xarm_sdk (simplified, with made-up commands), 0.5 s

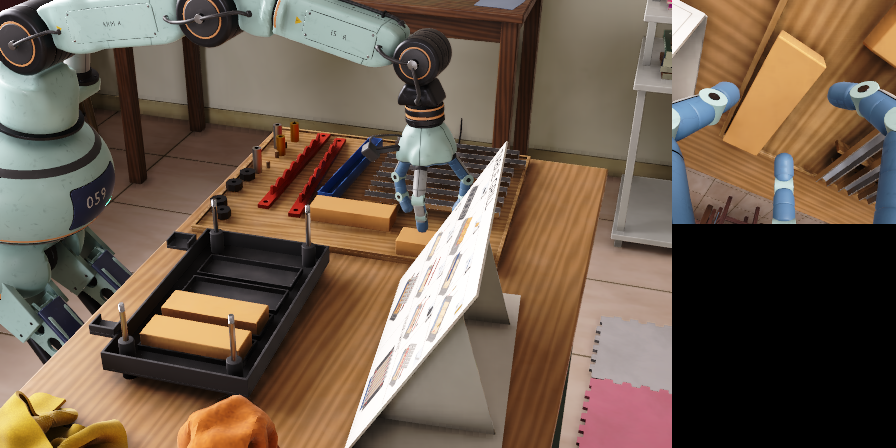R 698 -59 856, 10 -6 -99, -3 100 -6, 76, tips 0 -46 147, 40 23 146, -40 23 146. Base. Camera 1011 -1388 1585, -29 82 -48, 94 33 -1
arm.set_servo_cartesian([698.3, -59.2, 855.5, -176.5, 5.4, -178.1])
arm.set_gripper_position(457)
arm.move_thumb(0.0, -46.3, 146.7)
arm.move_index(39.7, 22.8, 146.1)
arm.move_middle(-40.3, 23.2, 146.3)
base.move(0.0, 0.0, 0.0)

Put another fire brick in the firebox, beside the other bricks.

arm.set_servo_cartesian([697.6, -60.5, 840.3, -176.5, 5.5, -178.8])
arm.set_gripper_position(459)
arm.move_thumb(0.0, -46.2, 146.7)
arm.move_index(39.9, 23.0, 146.2)
arm.move_middle(-40.6, 23.3, 146.4)
base.move(-0.1, 0.0, 0.0)
